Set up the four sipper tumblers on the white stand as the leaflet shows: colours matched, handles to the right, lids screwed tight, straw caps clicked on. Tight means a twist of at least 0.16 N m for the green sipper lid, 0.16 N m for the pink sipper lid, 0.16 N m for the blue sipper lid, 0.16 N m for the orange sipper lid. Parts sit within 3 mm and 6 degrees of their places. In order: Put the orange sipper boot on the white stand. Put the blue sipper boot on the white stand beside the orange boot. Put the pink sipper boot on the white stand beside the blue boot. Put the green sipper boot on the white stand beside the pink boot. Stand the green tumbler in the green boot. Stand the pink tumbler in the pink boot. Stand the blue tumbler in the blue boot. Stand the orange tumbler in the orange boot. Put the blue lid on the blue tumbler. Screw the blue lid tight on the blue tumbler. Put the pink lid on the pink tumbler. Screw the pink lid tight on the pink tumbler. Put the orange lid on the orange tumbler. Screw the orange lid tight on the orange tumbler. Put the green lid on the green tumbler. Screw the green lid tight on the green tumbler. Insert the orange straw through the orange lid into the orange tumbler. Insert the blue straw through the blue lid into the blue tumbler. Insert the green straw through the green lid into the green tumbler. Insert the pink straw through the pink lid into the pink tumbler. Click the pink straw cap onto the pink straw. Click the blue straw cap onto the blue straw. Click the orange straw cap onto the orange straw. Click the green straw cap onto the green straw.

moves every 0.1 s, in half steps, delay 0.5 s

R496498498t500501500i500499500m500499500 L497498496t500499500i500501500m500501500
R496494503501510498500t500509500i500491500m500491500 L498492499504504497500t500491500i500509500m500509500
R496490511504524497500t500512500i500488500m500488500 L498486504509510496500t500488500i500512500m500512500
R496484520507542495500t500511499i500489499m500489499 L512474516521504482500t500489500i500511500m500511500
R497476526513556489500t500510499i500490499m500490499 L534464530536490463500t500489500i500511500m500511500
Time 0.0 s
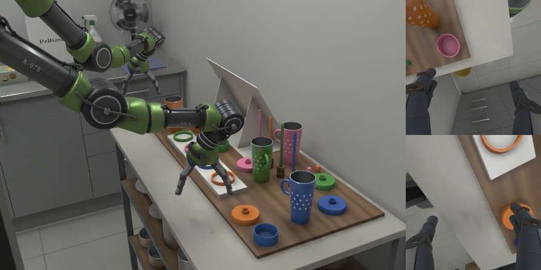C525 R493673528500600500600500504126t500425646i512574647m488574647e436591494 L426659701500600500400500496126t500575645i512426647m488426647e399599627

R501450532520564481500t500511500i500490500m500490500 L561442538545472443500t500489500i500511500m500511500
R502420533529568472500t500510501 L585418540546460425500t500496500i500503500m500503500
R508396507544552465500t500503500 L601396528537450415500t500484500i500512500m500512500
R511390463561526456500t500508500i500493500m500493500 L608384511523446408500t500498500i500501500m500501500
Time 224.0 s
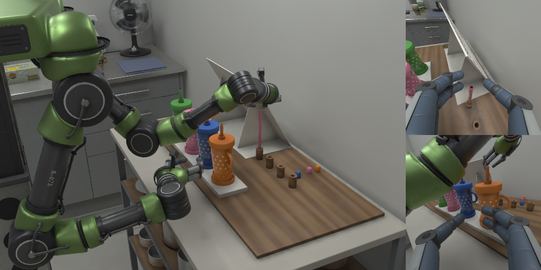C525 R483660544543510590590503456030t500476646i512523647m488523646e394661459 L542637604502553585600500498034t500526646i512475647m488475647e448648566

R495500504 L494500502
R497500505 L495500504500498500500
hold
hold
L497498500
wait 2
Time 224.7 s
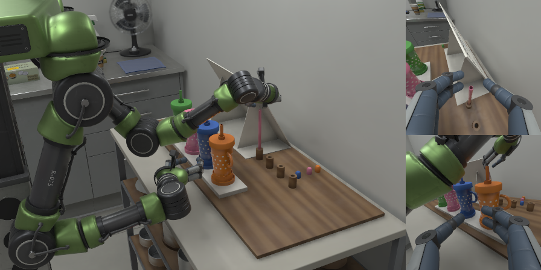C525 R484660544543510590590503456030t500476646i512523647m488523646e394661459 L542637604502553585600500498034t500526646i512475647m488475647e448648566

L496510501
L496522501t500495500i500504500m500505500
L497542503i500505500m500506500
L497554503t500495500i500505500m500506500
L497554503t500495500i500505500m500506500
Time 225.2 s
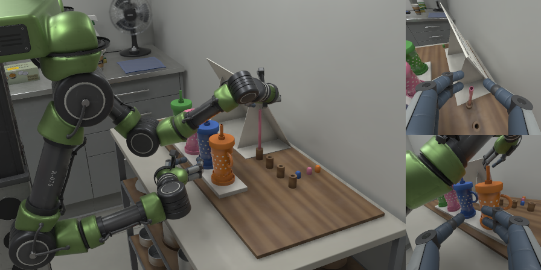C525 R484660545543510590590503457030t500476646i512523647m488523646e394661458 L542637605501553585600500499034t500526646i512475647m488475647e448648566

L497544500t500495500i500505500m500506500
L497528500t500495500i500505500m500506500
Lt500495500i500505500m500506500
Lt500495500i500505500m500506500
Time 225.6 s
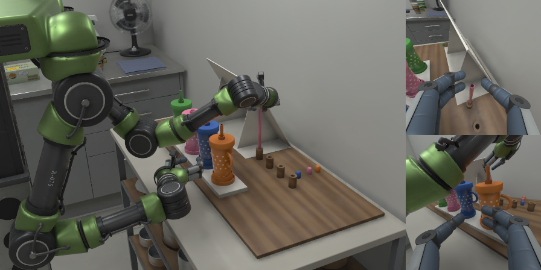C525 R484660545543510590590503456030t500476646i512523647m488523646e394661458 L542641605501553585600500499026t500522646i512479647m488480647e447649566

Lt500495500i500505500m500506500
Lt500494500i500505500m500506500
Lt500500499i500506500m500501499
Lt500500499i500506499
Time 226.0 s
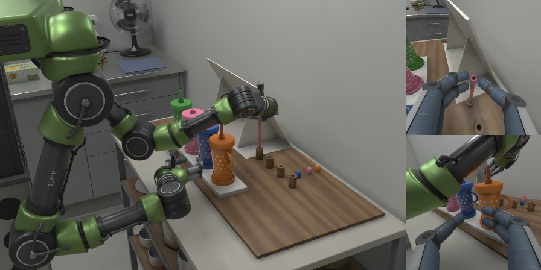C525 R484660545543510590590503456030t500476646i512523647m488523646e394661458 L542648605501553585600500499014t500516646i512484647m488486647e444651566

Lt500494498i500502499m500506498
Lt500489496i500503498m500509497
hold
R505496496498500501500t500497500i500503500m500503500 L497490500i500505497
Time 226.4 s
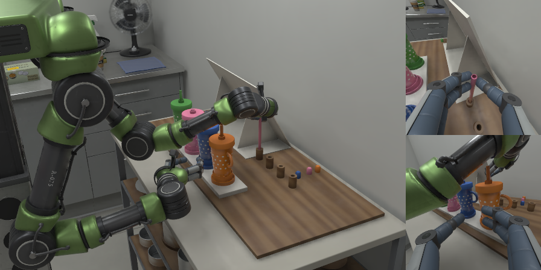C525 R483660545543510590590503456030t500476646i512523647m488523646e394661458 L542649605501553585600500499006t500512647i512489647m488490648e444651567

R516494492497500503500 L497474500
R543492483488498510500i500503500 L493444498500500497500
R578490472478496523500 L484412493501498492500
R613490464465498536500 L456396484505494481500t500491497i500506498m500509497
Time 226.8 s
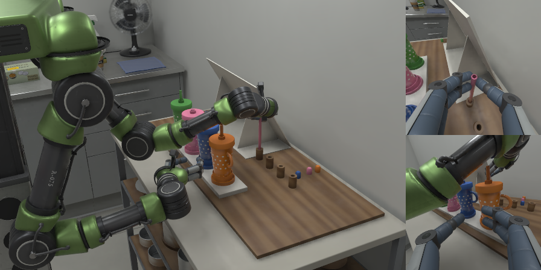C525 R484660545543510590590503456030t500476646i512523647m488523646e394661458 L542649605501553585600500499004t500512646i512490647m488491647e444651567

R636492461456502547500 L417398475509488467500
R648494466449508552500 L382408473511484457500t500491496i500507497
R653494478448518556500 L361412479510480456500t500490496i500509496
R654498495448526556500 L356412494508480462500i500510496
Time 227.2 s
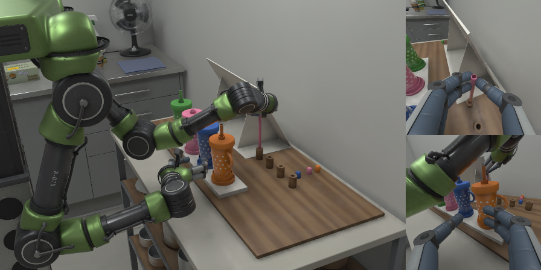C525 R488660543542515590590505457036t500473646i512526647m488526646e396662461 L541643605501553585600500499004t500511645i512490646m488491647e445650566

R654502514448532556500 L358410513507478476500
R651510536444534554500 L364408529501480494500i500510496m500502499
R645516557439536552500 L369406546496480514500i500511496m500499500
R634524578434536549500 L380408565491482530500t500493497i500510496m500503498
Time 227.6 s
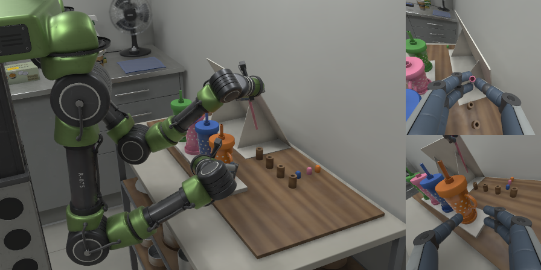C525 R510660537535546582587517453036t500473646i512526647m488526646e423670471 L529627601506549587598481504001t500509645i512490647m488493647e441653564

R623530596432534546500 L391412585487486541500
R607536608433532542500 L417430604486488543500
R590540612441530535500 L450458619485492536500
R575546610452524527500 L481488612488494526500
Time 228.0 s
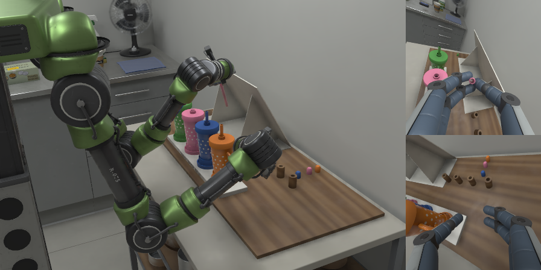C525 R536662539526578557570525433036t500473646i512526647m488526646e457667477 L506612603503546589594469514000t500508645i512490646m488498645e433658563

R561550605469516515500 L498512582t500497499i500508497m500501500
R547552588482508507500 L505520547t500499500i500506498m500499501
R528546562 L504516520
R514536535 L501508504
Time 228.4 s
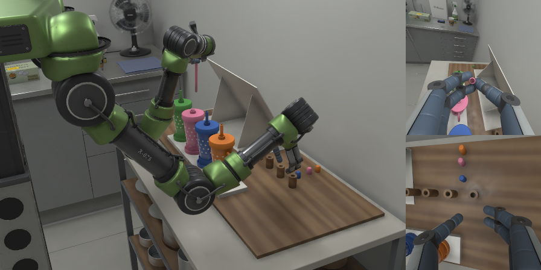C525 R557668553508598519550513414036t500473646i512526647m488526646e485651493 L489599617485551585597491522000t500508645i512490646m488498644e443651567

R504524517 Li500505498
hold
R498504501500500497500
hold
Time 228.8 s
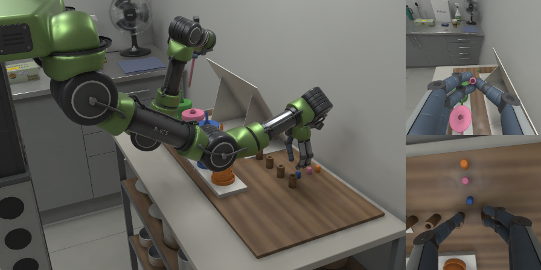C525 R568676570498600500541501409036t500473646i512526647m488526646e500630510 L489600630479553582597500525000t500509645i512490646m488498645e447648577

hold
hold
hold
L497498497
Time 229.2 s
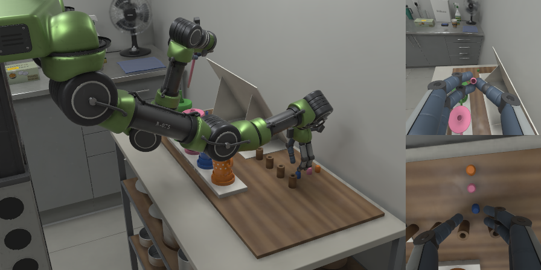C525 R569679573499600500541500409036t500473646i512526647m488526646e502625513 L489601630479553582597500525000t500510646i512490646m488497645e446649577

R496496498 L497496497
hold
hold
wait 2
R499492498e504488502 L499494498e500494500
